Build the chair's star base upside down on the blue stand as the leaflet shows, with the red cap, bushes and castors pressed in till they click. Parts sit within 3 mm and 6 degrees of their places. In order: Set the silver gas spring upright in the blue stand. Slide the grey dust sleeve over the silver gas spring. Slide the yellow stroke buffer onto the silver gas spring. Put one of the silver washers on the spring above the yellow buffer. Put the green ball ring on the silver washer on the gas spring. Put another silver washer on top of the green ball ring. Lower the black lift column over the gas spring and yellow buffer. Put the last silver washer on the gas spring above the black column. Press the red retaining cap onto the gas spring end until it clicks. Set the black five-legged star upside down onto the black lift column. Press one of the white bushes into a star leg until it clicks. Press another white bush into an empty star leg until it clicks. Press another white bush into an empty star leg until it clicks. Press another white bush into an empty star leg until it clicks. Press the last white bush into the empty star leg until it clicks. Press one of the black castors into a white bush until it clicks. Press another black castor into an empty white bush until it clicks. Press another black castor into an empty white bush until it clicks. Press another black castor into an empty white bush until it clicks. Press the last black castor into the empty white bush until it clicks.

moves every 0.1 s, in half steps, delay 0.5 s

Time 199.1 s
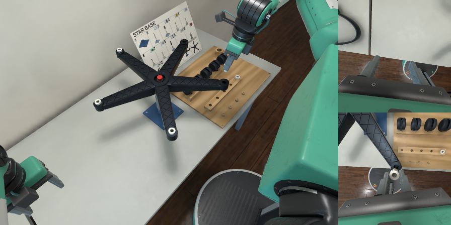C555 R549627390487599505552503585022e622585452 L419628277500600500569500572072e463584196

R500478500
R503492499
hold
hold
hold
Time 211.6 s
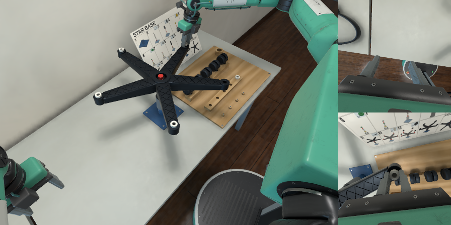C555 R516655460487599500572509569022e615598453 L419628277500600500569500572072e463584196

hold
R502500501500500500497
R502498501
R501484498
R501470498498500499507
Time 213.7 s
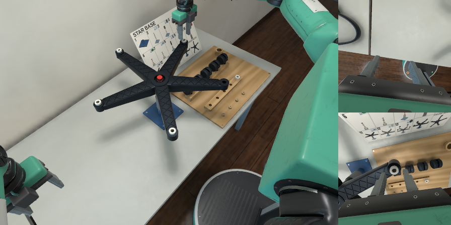C555 R515643458502600499572499570040e606592452 L418628277500600500569500572072e463584196

hold
R503498499500500500460
hold
hold
hold
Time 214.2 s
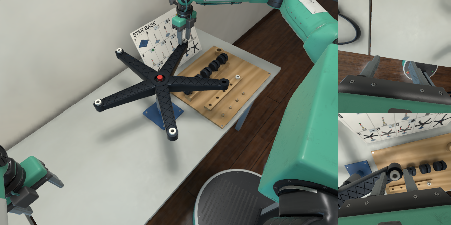C555 R514649458501600500572499569040e606594452 L418628277500600500569500572072e463584196

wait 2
R503502499499500502500
R503506502496500502500
R505512503493500503500
R504516505492500504500
R506520506492500504500
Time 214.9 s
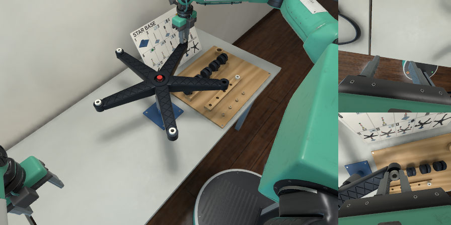C555 R514649458501600500572499569022e606594452 L419628277500600500569500572072e463584196

R506522506493500503500
R504528501496500502500
R501532498
R501526496497500501500
hold
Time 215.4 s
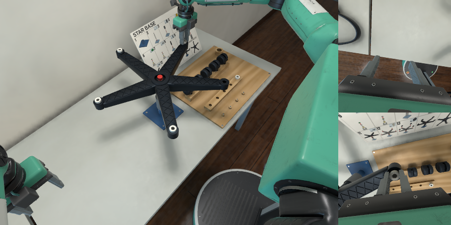C555 R515652459498600495572505569022e608595452 L419628277500600500569500572072e463584196

hold
hold
hold
R502528494502498497500
R502532494
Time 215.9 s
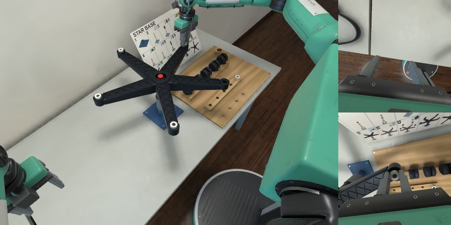C555 R515655460496600491572509568022e609597452 L419628277500600500569500572072e463584196

R502532494
hold
hold
R502506494506500494500
R501482491508500491500
R498468489514498490500
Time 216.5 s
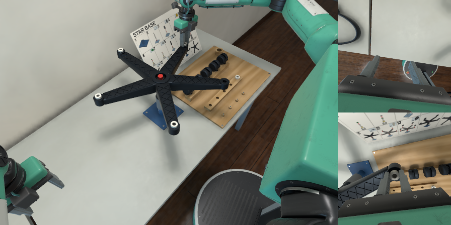C555 R515655460496600492572508569022e609598452 L419628276500600500569500572072e463584196

R496458485516498491500
R495452482516500494500
R495454482514500493500
R497462486511500495500
R498474489507500497500
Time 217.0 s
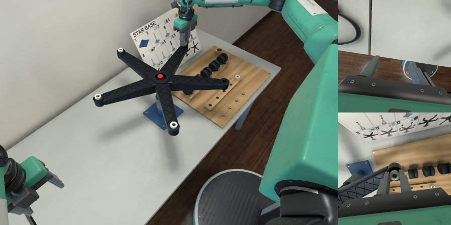C555 R515653459500600495572504569022e607596452 L418628277500600500569500572072e463584196

R497484493503500499500
hold
R501498498500500500500
R503500499
hold
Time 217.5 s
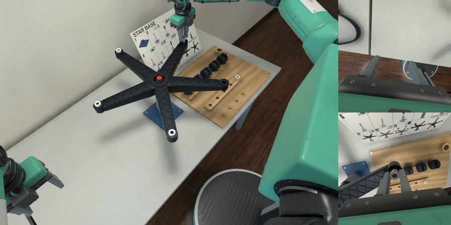C555 R513644456506600507572491569022e603592452 L419628277500600500569500572072e463584196

hold
hold
hold
hold
hold
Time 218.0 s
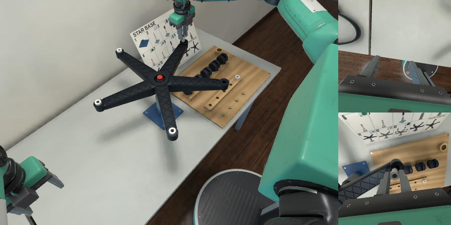C555 R513642456506599508572490569022e602591452 L418628277500600500569500572072e463584196

R505494503495500504500
R506488509490500508500
R507486512487500508500
R506490509491500506500
R505494503495500504500
hold
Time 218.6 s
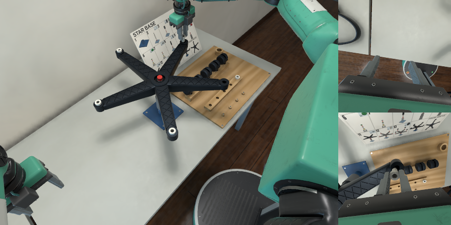C555 R513642456506599508572490569022e602591452 L418628277500600500569500572072e463584196

hold
hold
R503502499
R504508501499500502500
R504514501
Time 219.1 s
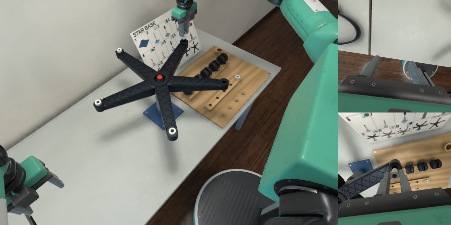C555 R514640458501600500572499569022e606591452 L419628277500600500569500572072e463584196

R504518501e500502500
R503522499
R502524501
R502524501499500502500
R502524501
R503526502496500502500
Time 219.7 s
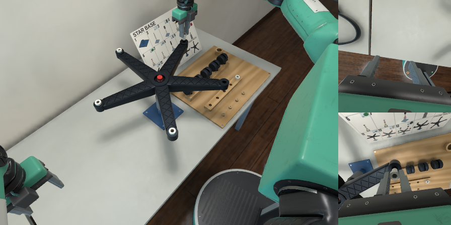C555 R514642458500600500572500569022e607592452 L419628277500600500569500572072e463584196

R506524506493500503500
R507524507492500504500
R506528506495502504500
R505536503496500502500
R503542499497500501500
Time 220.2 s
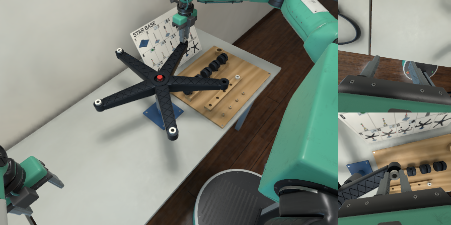C555 R514649458499600499572501569022e607595452 L418628277500600500569500572072e463584196

R501536496
R501534496
hold
R501530496
R502508494505500496500
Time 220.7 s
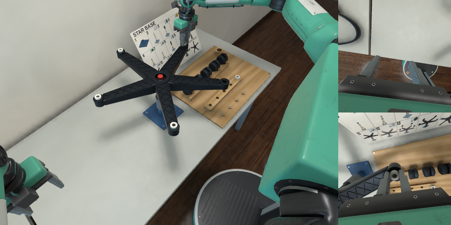C555 R515655460496600493572508569022e609598452 L419628277500600500569500572072e463584196

R501484491508500496500
R498468489513500492500
R496458485517500492500
R496456481517500492500
R495454482516500494500e478472497
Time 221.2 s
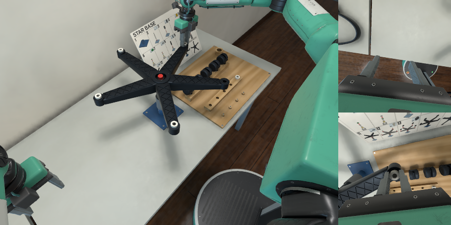C555 R515655460495600492572509569022e609598452 L419628277500600500569500572072e463584196

R494462487512500493500
R497472491508500496500
R500484493
hold
hold
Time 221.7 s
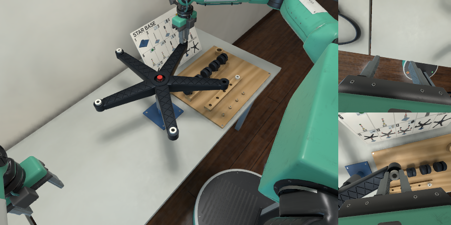C555 R514647457502600504572496569022e605593452 L418628276500600500569500572072e463584196

hold
hold
hold
hold
hold
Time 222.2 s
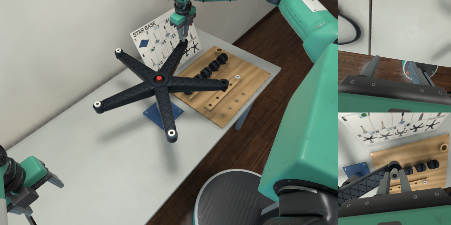C555 R513642456504600509572491568022e604590452 L419628277500600500569500572072e463584196

hold
R504492505495498504500
R506488509489498505500
R508488510488500507500
R506490509489500505500
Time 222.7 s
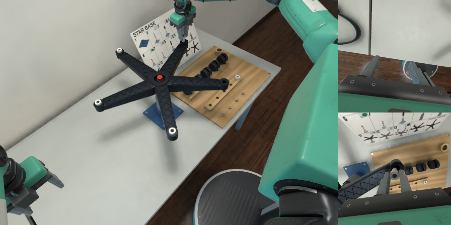C555 R513642456504600509572491569022e604590452 L418628277500600500569500572072e463584196

hold
R503496499
hold
R503498499
hold
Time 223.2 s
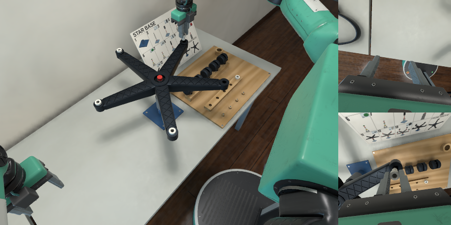C555 R514640458501600502572498569022e606591452 L419628277500600500569500572072e463584196

R503502499499500502500
R503508499499500504500
R503514499
R503518499
R503522499
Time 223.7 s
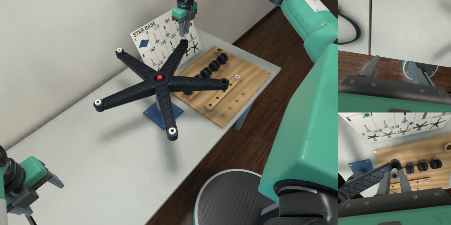C555 R514640458500600500572500570022e607591452 L418628277500600500569500572072e463584196

R503522499
R504524501497500501500
R503526502
R504524505496500502500
R504524505495500504500
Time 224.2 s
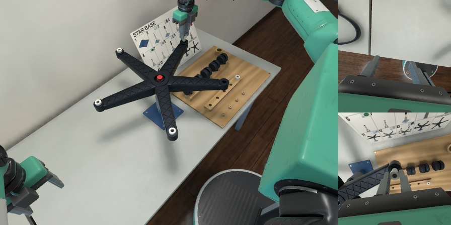C555 R514644458498600500572501570022e608593452 L419628277500600500569500572072e463584196

R506524506493500503500
R507528504493500503500
R503538502495500504500
R503546499
R501540496
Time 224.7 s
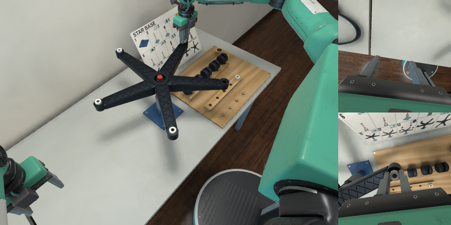C555 R514650459497600497572504570022e608595452 L418628277500600500569500572072e463584196

hold
R499536494499498497500
hold
hold
hold
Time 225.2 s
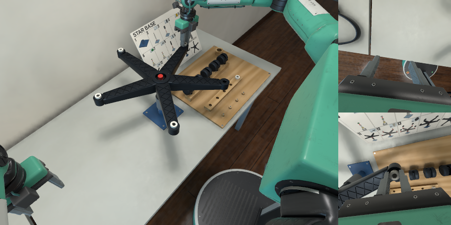C555 R515655460494600493572509569022e610598452 L419627276500600500569500572072e463584196

R503540492
R503544492499500494500
hold
hold
R501544491
hold
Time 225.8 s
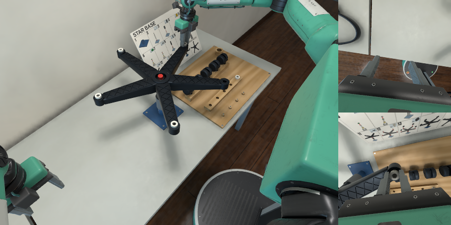C555 R515655460494600493571509569022e610598452 L419628276500600500569500572072e463584196

R501538491
R501512491506500494500
R501482491510498492500e486482500
R498468489514498490500e478476500
R494456484517500492500e475472498
R496454481517500492500
R495452482514500493500
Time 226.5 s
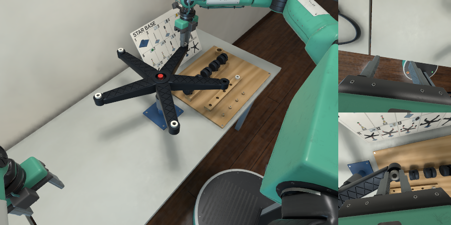C555 R515656460495600492572509569022e609598452 L419628276500600500569500572072e463584196

R496462485511500495500
R497474491507500497500
R500486493
hold
hold
